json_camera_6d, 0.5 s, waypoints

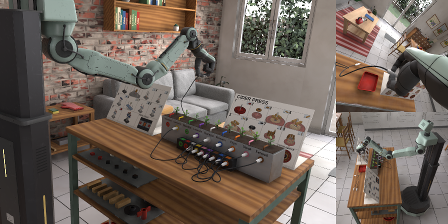R 198 -189 1700, -1 98 20, 85 -10 52, 0, tips 22 43 128, 25 68 130, 8 54 76, -13 51 68. Base. Camera 1468, 5 -96 -28
{"arm": {"position": [0.198, -0.189, 1.700], "rotation": [-0.531, -0.175, 0.829, 0.847, -0.099, 0.521], "gripper": 0.000, "thumb": [0.022, 0.043, 0.128], "index": [0.025, 0.068, 0.130], "middle": [0.008, 0.054, 0.076], "ring": [-0.013, 0.051, 0.068]}, "base": [0.000, 0.000, 0.000]}

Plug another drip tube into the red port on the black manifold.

{"arm": {"position": [0.202, -0.268, 1.677], "rotation": [-0.531, -0.175, 0.829, 0.847, -0.097, 0.522], "gripper": 0.000, "thumb": [0.026, 0.059, 0.119], "index": [0.029, 0.051, 0.119], "middle": [0.008, 0.054, 0.076], "ring": [-0.013, 0.051, 0.068]}, "base": [0.000, 0.000, 0.000]}
